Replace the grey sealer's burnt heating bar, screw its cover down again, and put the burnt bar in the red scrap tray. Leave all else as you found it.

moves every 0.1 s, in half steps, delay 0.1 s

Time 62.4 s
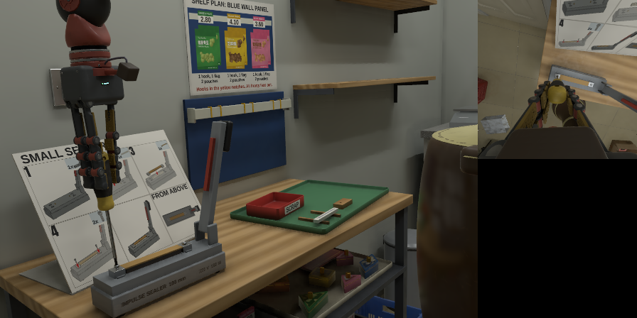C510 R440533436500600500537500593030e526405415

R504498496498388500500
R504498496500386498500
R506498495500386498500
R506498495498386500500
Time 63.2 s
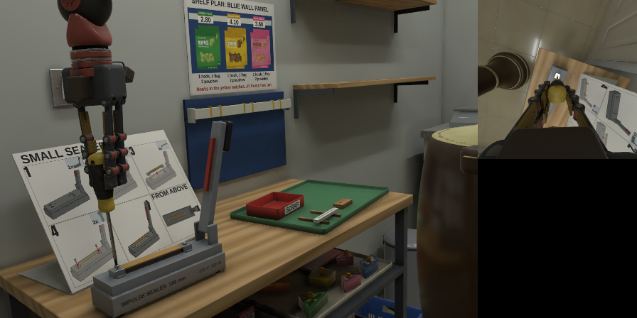C510 R441533435500600500404500529030e526405415

R508498499498388500500
R508498499498388500500
R508498501498386500500
R506498501500386500500
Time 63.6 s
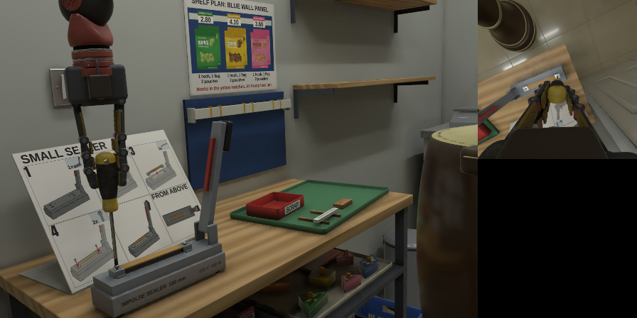C510 R441533435500600500414500448030e527405415

R506498501500396500500
R504498500500434500500
hold
R504498500500496498500
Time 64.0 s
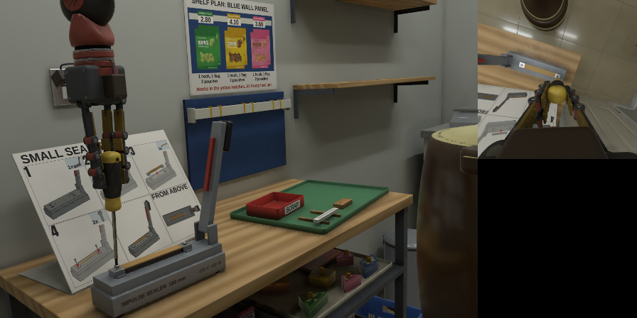C510 R442533435500600500459500409030e527404415

hold
hold
R504494498
R504492498500508500500
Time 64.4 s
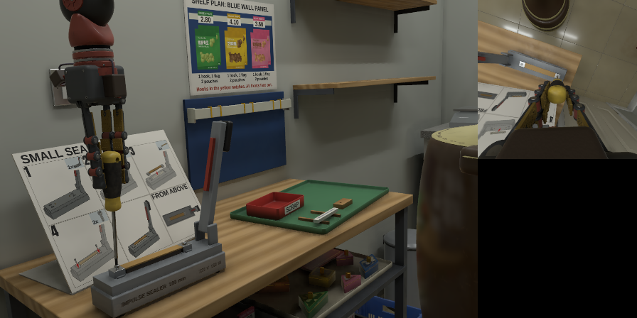C510 R442533435500600500460500408030e527405415

R504492498502542500500
R504492498502580500500
R502494498502598498500
R500494498502600498500
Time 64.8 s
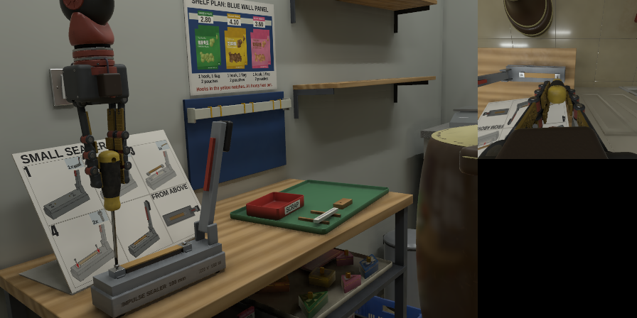C510 R442533435500600500428500431030e527404415

R502496498502600498500
R502496498502600500500
R502496498502600500500
R500494500502600498500
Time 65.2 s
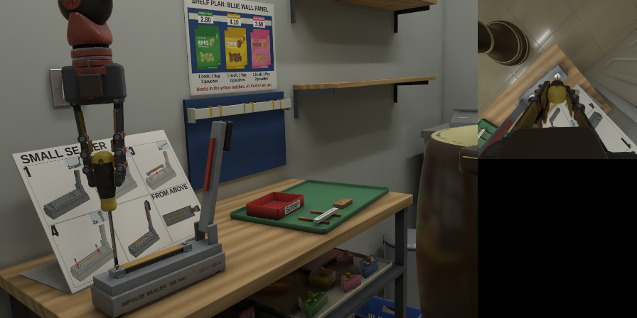C510 R441533435500600500400500498030e527404415

R500496500502600498500
R502496500502594498500
R504500500502560500500
R504502500500514500500
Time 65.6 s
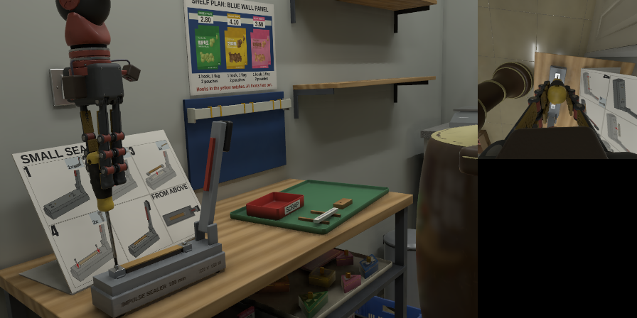C510 R440533435500600500421500562030e527405415

R506502497500458498500
R506500497500416498500
R506500497500394498500
R508500499498396498500
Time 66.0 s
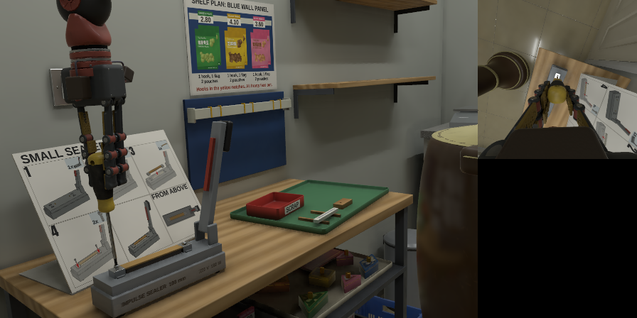C510 R441533435500600500405500531031e526405415

R506500497498428498490
R506500497498468498490
R506500495500488498490
hold
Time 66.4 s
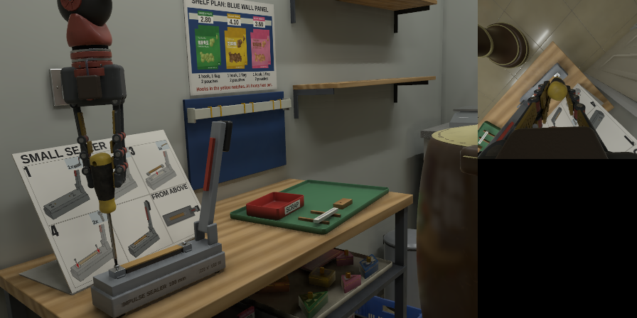C510 R441533435500600500400500492031e527405415

hold
hold
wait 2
R506492499
R506488499
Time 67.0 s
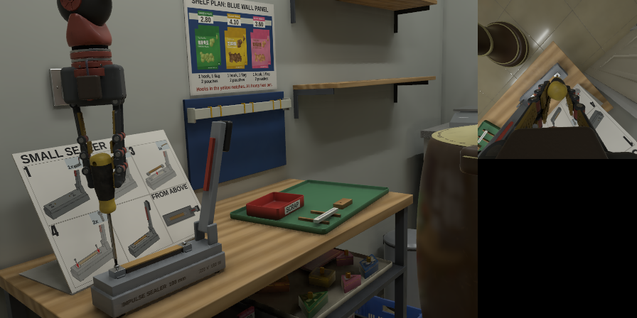C510 R441533435500600501400500492031e527405414

R508486501
R511486505
R515486511
R520486516500502500500
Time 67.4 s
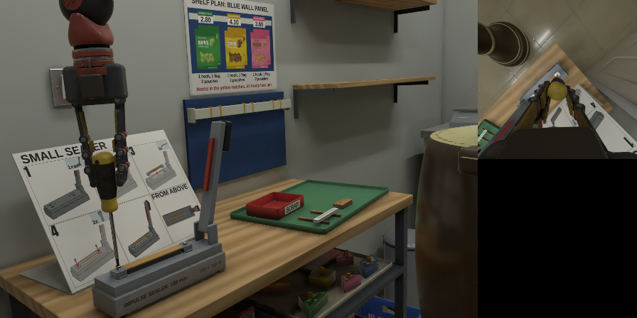C510 R442533435500600500401500490031e527404415

R526486524500516500500
R531482533500532500500
R549484549502540500500
R567490564502540500500
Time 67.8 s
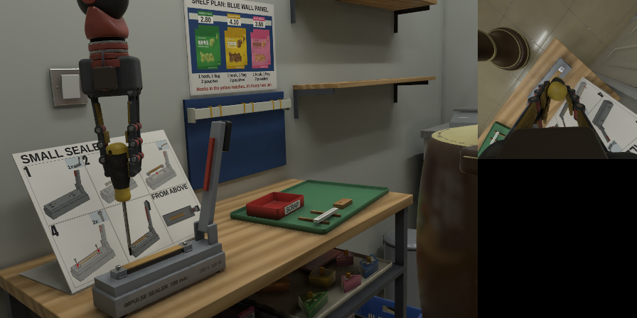C510 R448530442500600500400500505031e531401417

R571490569500538500500
R565492564500540498500
R547500548502540498500
R531508529502544498500
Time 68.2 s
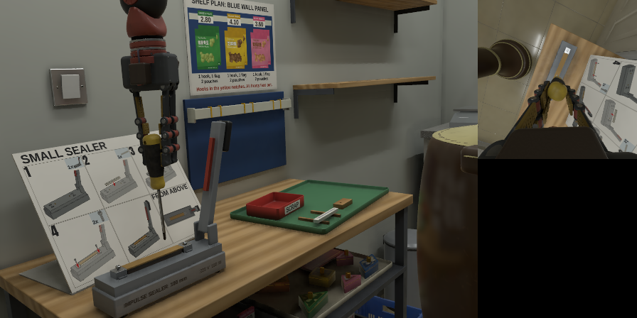C510 R461529456500600499406500534031e539396423

R515504513502566498500
R508498503502592500500
R504496498502604500500
R504494498502606500500
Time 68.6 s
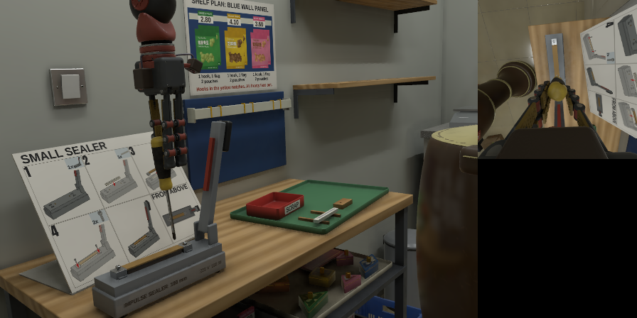C510 R464531459500600500438500578031e540396425

R504494500502608500500
R504496500502608500500
R504496498500608500500
R502496498500608500500
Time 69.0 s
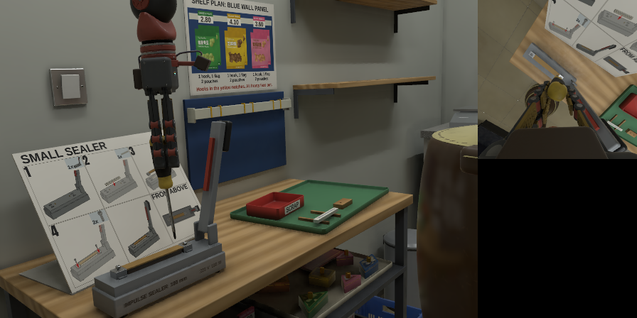C510 R464531459500600500512500599031e540396425

R502496500502608500500
R504496500502608500500
R504496498502608500500
R504494498502608500500
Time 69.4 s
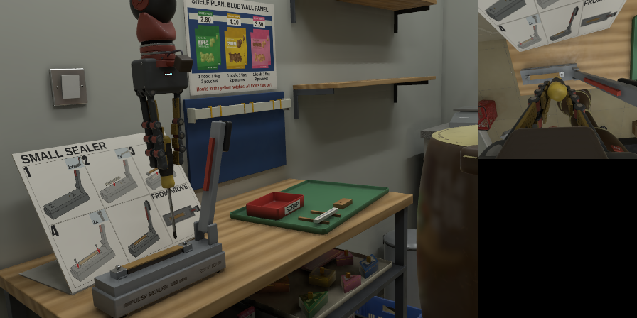C510 R464531459500600500580500560031e540396425

R502496498502606500500
R502496500500606500500
R504496500500608500500
R504494500502608500500
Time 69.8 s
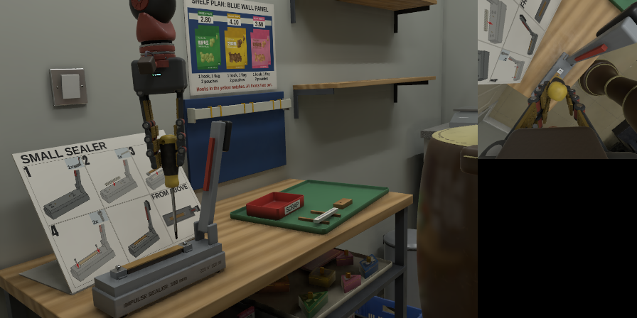C510 R464531459501600500599499486031e540396425

R504494498502608500500
R502496498502608500500
R502496500502608500500
R502496500502608500500
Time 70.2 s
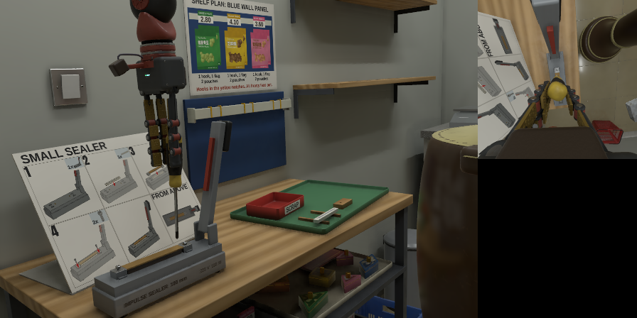C510 R464531459501600500559500419031e540396425

R504496498502608500500
R504496498502600500500
R504496498502564500500
hold
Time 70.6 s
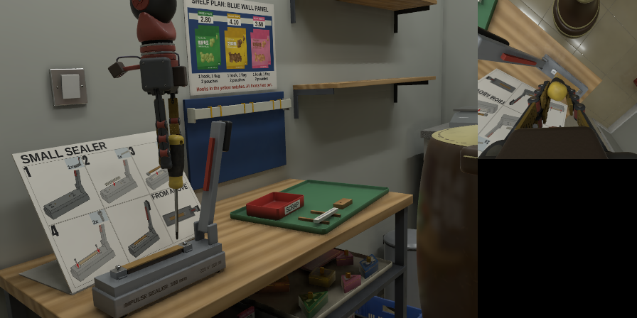C510 R464531459500600500489500401031e540396425

R502496500500504500500
hold
hold
hold
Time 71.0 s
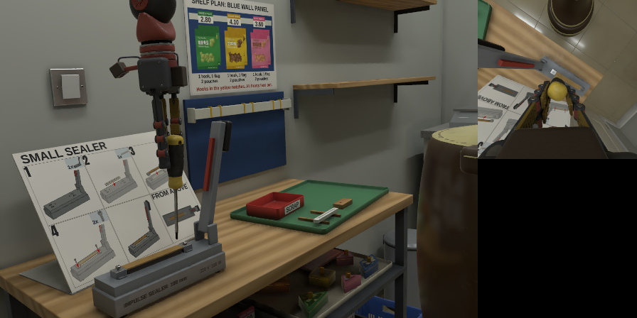C510 R464531459500600500484500401031e540396425

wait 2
R513496507500484500500
R522500516500470500500
R522504516500464502500
R515508511500458500500
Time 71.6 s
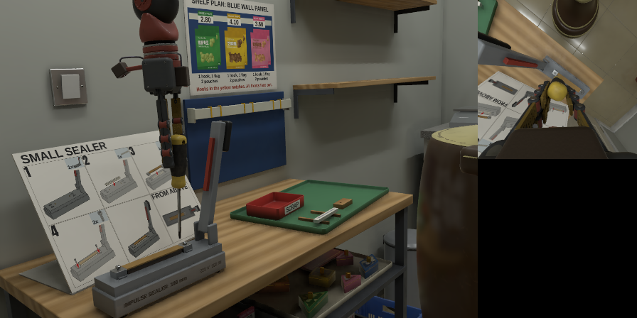C510 R466531460501600500495500400031e541396426

R509504505500438500500
R504502500498416500500
R502498498498404500500
R504496498498402500500
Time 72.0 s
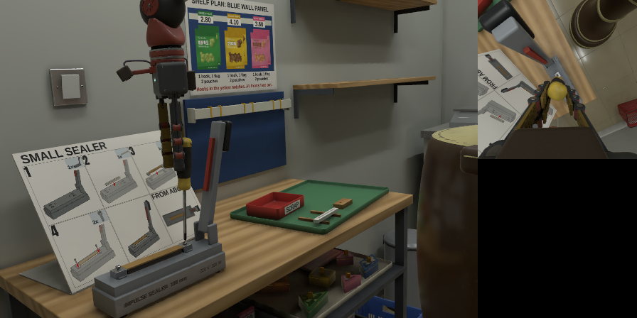C510 R467533462500600500539500408031e541396427

R504494498498402502500
R506496497498408502500
R506504497500442500500
R504510500500472500500
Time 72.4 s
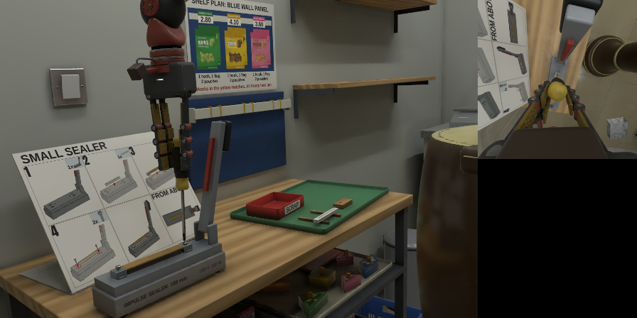C510 R467533462500600500590500456031e541396427

R502508500500452500500
R506502499500416500500
R506500497500396500500
R506500499498390500500
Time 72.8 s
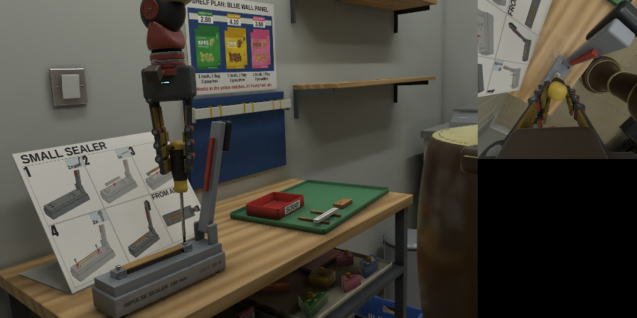C510 R467534462500600500600500495031e541397427

R506500499498390500500
R506500499498390500500
R506500499500390500500
R506500499500390500500
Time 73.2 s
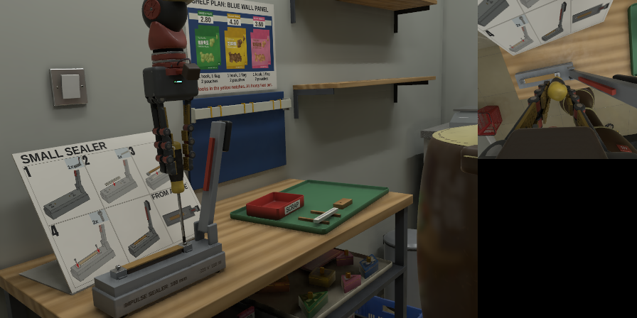C510 R468534462500600500572500569031e541397427

R504500500500390500500
R504500500500390500500
R504500502498392500500
R504500502498392500500
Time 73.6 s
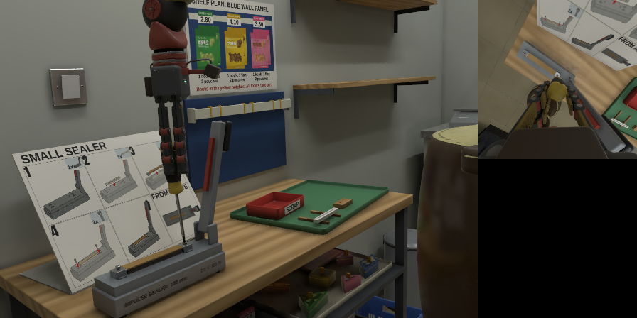C510 R468534462500600500500500600031e541397427

R504500500500390500500
R502500498500390500500
R502500498500390500500
R502500500500390500500
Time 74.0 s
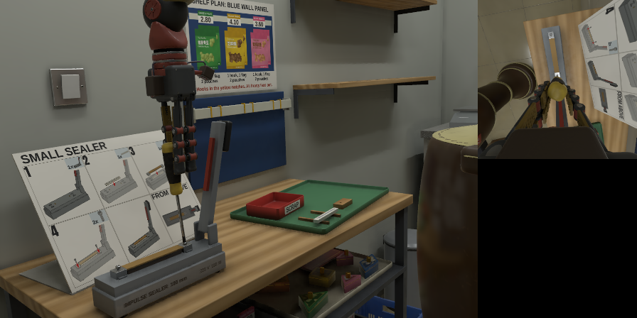C510 R468534462500600500428500569031e541397428

R504500500500390500500
R504500500500390500500
R504500498500390500500
R502500498500392500500
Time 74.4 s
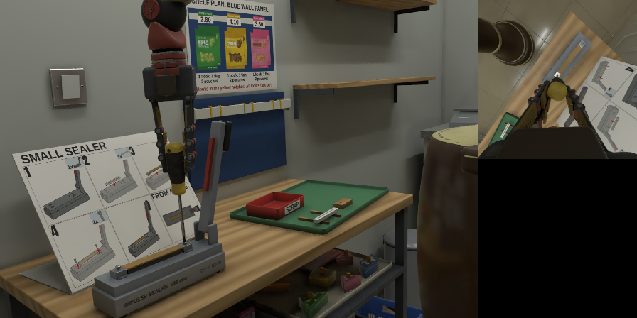C510 R467534463500600500400500496031e541397428

R502500498500392500500
R504500498500398500500
R504500498500434500500
hold
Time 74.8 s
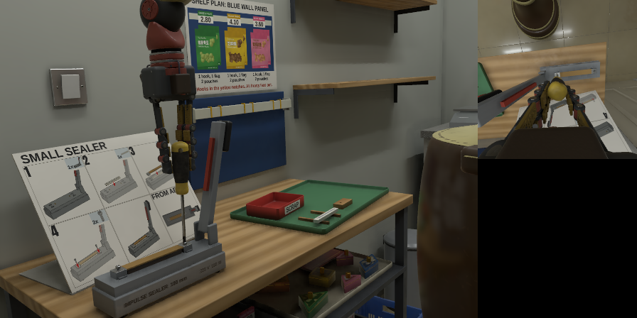C510 R467534462500600500432500426031e540397428

R504500498500496500500
hold
hold
R506496497
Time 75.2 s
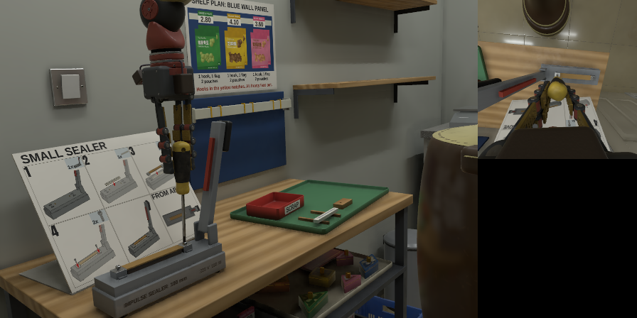C510 R467534462500600500441500419031e540397428

R506492497500508500500
R506490499502548500500
R504492500502588498500
R504494500502608498500
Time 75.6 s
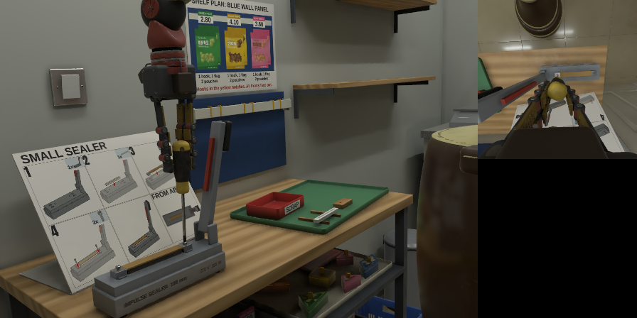C510 R467534462500600500424500435031e541397427

R504496500502612500500
R506496499502612500500
R506496499502612500500
R506496497502612500500
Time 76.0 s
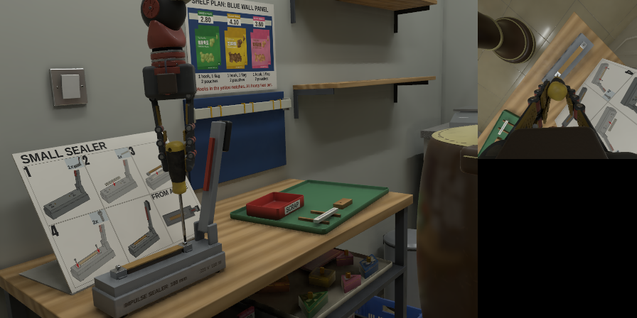C510 R468534462501600500401501511031e541397427

R504496498502612500500
R504496498502612500500
R504496498500612500500
R504496498500612500500
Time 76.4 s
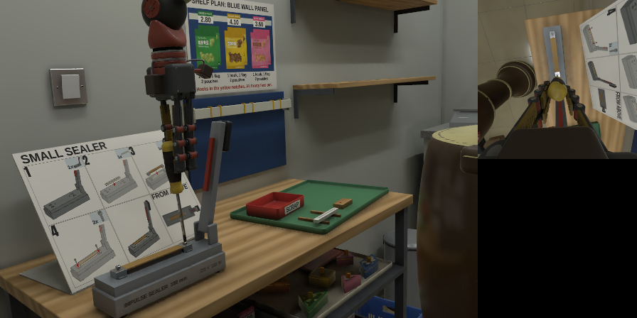C510 R468534462500600500441500581031e541396427

R504496498502614500500
R504496498502614500500
R504494496502612500500
R502496498500612500500
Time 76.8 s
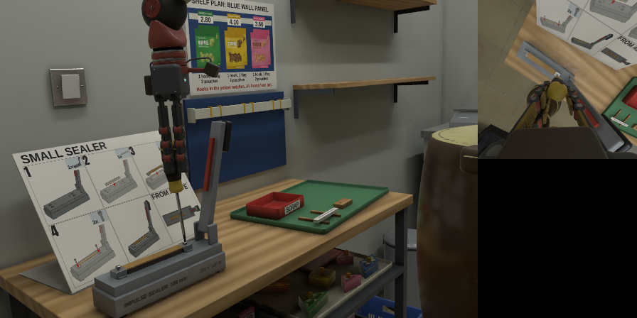C510 R468534462500600500521500598031e541396427

R502496498500612500500
R502496498502614500500
R502496498502614500500
R502496498502612500500
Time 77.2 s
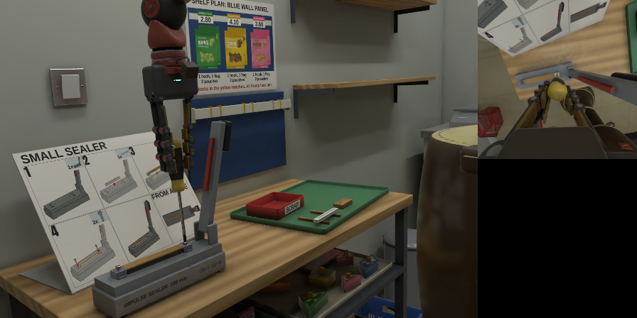C510 R468534462500600500586499550031e541396427

R502496498502612500500
R502496498502612500500
R502496500502612500500
R502496500500614500500
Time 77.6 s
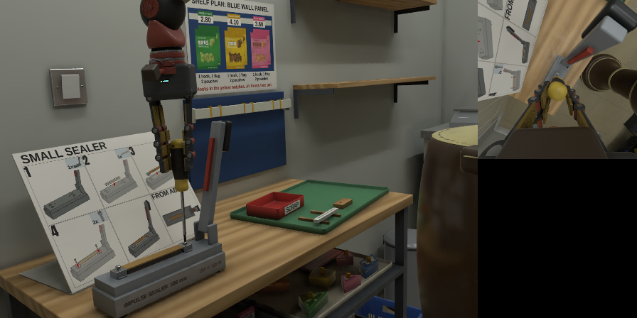C510 R468534462501600500596500471031e541397427

R502496500500606500500
R502500500502566500500
R502502498502516500500
R504502498500458500500
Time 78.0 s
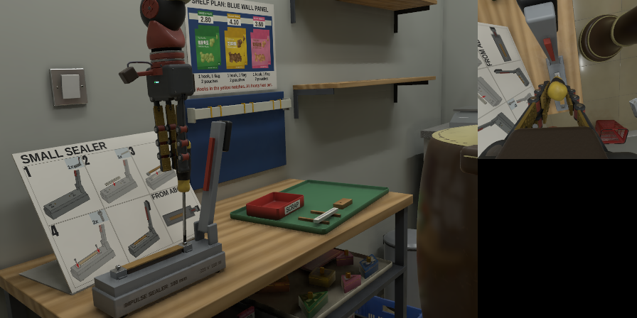C510 R467534462500600500562500422031e541397427

R506500497498412500500
R506498499498390500500
R506498497498386500500
R506498497498388500500
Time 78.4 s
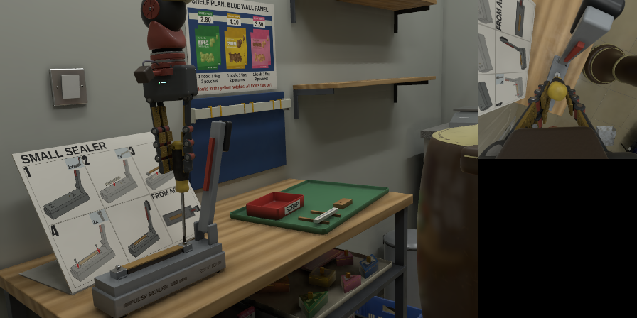C510 R468534462500600500596500473031e541397427

R506498497498388500500
R504498500498388500500
R504498500498388498500
R504498500498386498500
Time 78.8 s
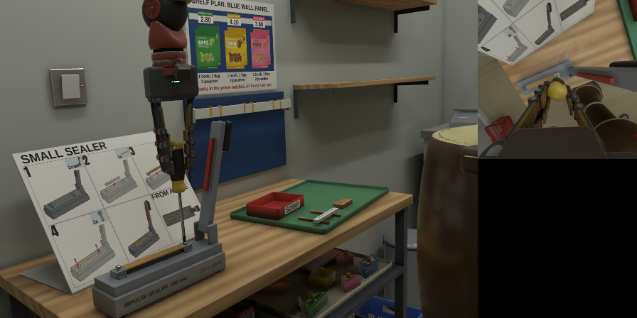C510 R468534462500600500585500553031e541397427

R506498499498386500500
R506498499498388500500
R504498502498388500500
R504498502498386498500
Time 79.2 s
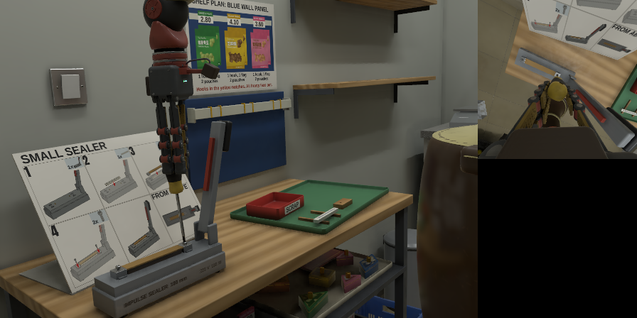C510 R468534462499600500518500598031e542396427

R504498500500386498500
R504498500500388500500
R502498500500388500500
R502498500498388500500
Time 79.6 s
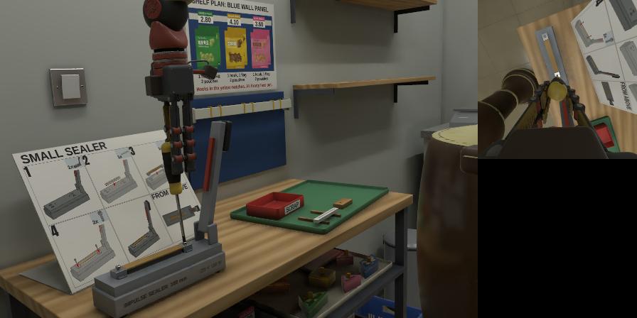C510 R468534462500600500439500579031e541397427

R502498500500386500500
R502498500500386500500
R502498498500388500500
R502498498500388500500
